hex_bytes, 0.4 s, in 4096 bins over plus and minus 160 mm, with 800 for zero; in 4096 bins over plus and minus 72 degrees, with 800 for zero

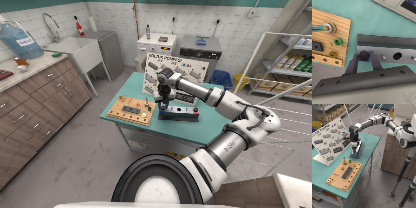R 45 506 421, 0 100 0, 97 0 22, 34. Camera 1461, 0 75 66, 100 0 0

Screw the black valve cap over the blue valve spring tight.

8018008008037F624BAFB
